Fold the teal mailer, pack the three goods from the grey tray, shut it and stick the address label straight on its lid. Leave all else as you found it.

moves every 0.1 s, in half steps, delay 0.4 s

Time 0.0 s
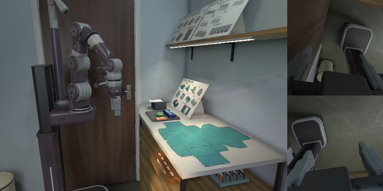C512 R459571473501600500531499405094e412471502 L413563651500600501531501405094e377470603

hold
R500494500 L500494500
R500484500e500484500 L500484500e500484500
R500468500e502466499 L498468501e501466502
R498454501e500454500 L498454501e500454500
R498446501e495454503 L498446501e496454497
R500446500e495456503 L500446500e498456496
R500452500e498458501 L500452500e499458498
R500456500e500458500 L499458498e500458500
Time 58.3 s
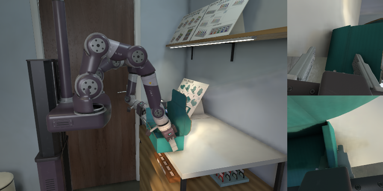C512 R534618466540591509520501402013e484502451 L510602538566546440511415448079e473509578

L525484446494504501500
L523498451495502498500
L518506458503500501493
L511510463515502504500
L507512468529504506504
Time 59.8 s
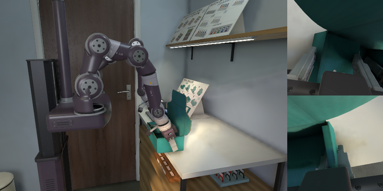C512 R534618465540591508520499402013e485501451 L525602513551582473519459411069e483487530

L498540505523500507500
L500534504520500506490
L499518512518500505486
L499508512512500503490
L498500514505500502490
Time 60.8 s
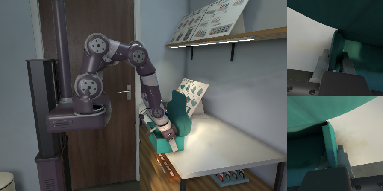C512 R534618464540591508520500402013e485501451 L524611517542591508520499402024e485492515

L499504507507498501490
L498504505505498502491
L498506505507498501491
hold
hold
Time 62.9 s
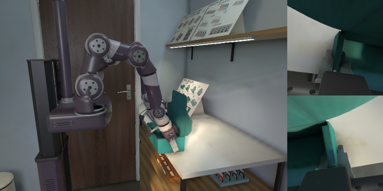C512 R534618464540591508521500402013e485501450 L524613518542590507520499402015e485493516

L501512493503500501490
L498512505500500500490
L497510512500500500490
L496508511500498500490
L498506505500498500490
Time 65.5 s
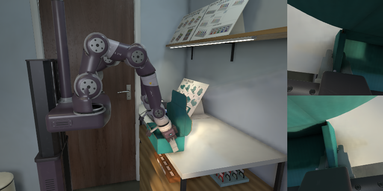C512 R534618464540591509521500402014e485502450 L523615518541591509520500402014e487495515

L498498501
R499504503 L498504501
R497508504500500496500 L498512501
R497510504501500493500 L498516501
L498520501
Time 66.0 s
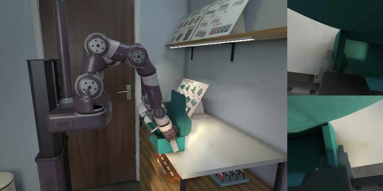C512 R535618463539592509521500402014e485502450 L524615518541591509520501402013e486495515

L498524501
L500522500498498501500
L500518500
hold
hold
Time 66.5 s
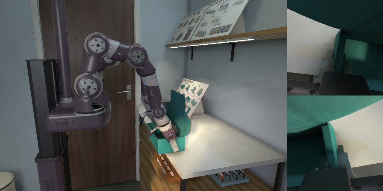C512 R535617463541591508521500402014e485502450 L524616518541591509520500402014e487496515

hold
hold
L498516501
L498518501
hold
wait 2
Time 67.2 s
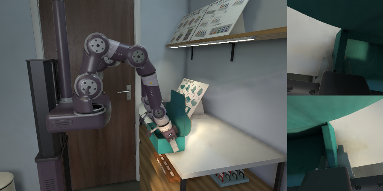C512 R535617463540591508521500402014e485502450 L524617518541591508520500402014e487497515

hold
R499512503500500496504 L501516502501500497521
hold
R499512503501500497500
hold
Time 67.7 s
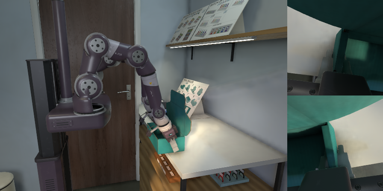C512 R535617463540591508521500402014e485502450 L524618518540591508521500402014e487497515

R499508503 L499504503
R499500503 L491488500501500497500
R499494503 L477458498
L462420496501502493500
L453404494503514496500
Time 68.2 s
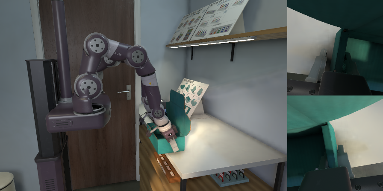C512 R535617463541591508521500402013e484502450 L523618517540591508520499402035e487497515

L452406497506532504500
R500498504 L459420520511542513503
R508498512 L467438556514544520500
R518498523 L475458587513544523507
R529496533 L482474606511542523500
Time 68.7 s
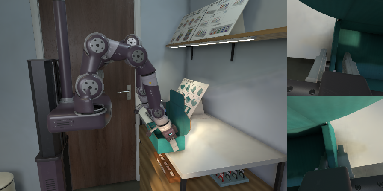C512 R535617464542590509521500402013e484501450 L515602516542591506513501401035e479484515

R532496538 L498486612510542520507
R531496536 L521498603508544516500
R531496536 L540508596505550511507
R532496538502498499500 L551514587506554508500
R530498534 L556514580507556505505
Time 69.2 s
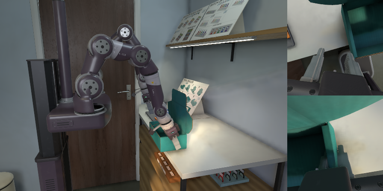C512 R539617469542591508520500402013e487501453 L509588534527596502472510404052e467469529

R524496526 L558512574507556505500
R512496516 L554510571512556506505
L552510571514556506500
L551510569517554507505
R499498498 L551510569519552507500
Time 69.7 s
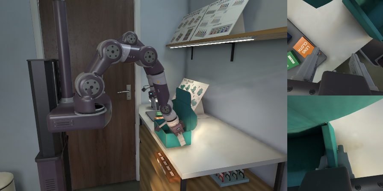C512 R547616478541591509521500402013e495502460 L522591557518598496431510429063e472476545

L540508556516544506500
L520504532511524504500
hold
hold
hold
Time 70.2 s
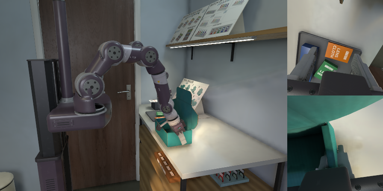C512 R548616480542590509521500402013e496502462 L535594574509600501405509471073e481489553

hold
hold
R499498498
hold
hold
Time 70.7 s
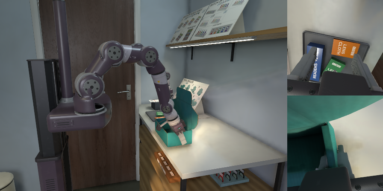C512 R548616480542590509521500402013e496502462 L537594577508600504403509478073e482493554

hold
B504507500
B510520500
B516534500
B521543500
B523547500
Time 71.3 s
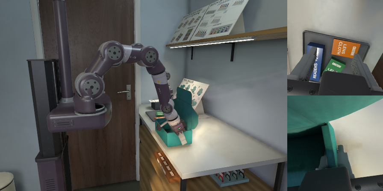C512 R548616480542590509521500402013e496502462 L537594577508600504403509478073e482493554

B522544500
B517534500
B510520500
hold
R497496488
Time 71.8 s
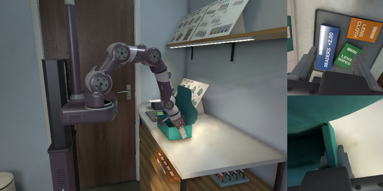C512 R554616502542591509521500402013e501502481 L543595599508600504403509478073e487493573

hold
hold
hold
hold
hold
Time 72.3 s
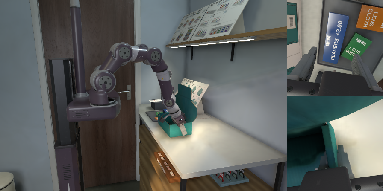C512 R556616508542590509521500402013e503501490 L544594605509600504403509478073e489492583

hold
R496500495 L502526499498500505497
R496504497 L508560503495500509494
R499506498 L509578505494500512500
R499504498501500502519 L506572504495500509500
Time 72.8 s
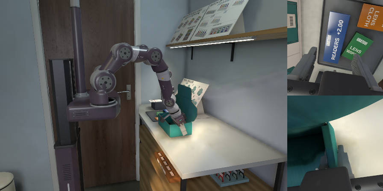C512 R556616509542590509521500402013e503502491 L544594606508600504403509478073e489493583

L503558501498500505500
R494494496 L499538498
R479460493 L498522496
R465428492 L499512498499500498495
R471442494 L497504499
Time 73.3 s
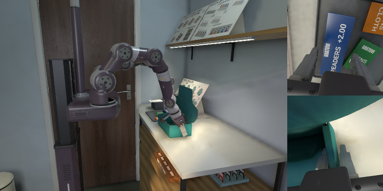C512 R556617509541591509521501402033e503502490 L546610607500600500403500478067e495508586

R487478495 L497500499500500500495
L499498498
L501498497502500499495
hold
L497496499500500500495
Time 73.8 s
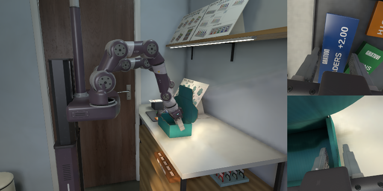C512 R550607507542590510521501402032e498492489 L546615607500600500403500478057e496514587

hold
R495490498 L497496499
R480458496 L497488499
R467424487499500498500 L490472498500500500495
R474426450501500493500 L465440492
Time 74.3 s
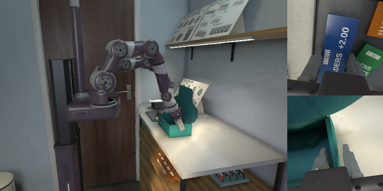C512 R551607507541591509521501402032e499492489 L546615607500600500403500478051e496513586

R490450420501500488500 L445418487
R497476435500502491500 L458438487500500500500
R500492469e503494488 L483476493e491482495
Re522492505 Le500504500
Re528488507 Le502506499
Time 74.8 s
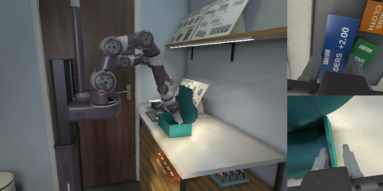C512 R546594501544589510522500402032e491482484 L542607607501600500403501478050e494506586

R498496492502500499500e520488499 L493492495e500504500
R499482456507500492500e497488466 L468462475
R507468423515502486503e488486439 L449436454
R532456420523496482500 L462442421
R562454444529484482500 L490468396
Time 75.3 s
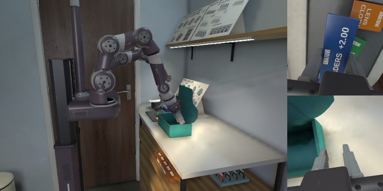C512 R547592495547588510521500402032e490480479 L539602606500600500403500478050e491498585

R577464481530468483500 L513494385
R579472511526454485504 L523500382
R564476522518444487500 L521502381498502501500
R545478520510440489500 L517500379
R528482516503440488500 L515498379
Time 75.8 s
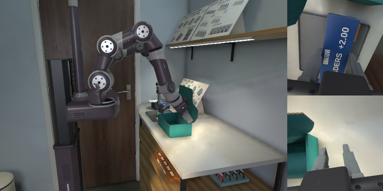C512 R556583480556578529529515405032e493476465 L533591587501600501403501477050e485485576

R518488514500440487503 L518498380
R512492512500440482500 L522500380
R507494510502444477500 L520502384
R500494509508448471500 L516502413
R495492507512452470500 L507500446
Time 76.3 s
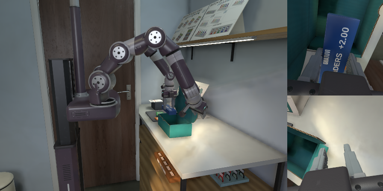C512 R570578485539568562573519434039e506482455 L539592556500600501402500478050e489486558

R494494505509468478500 L501498475
hold
hold
hold
hold
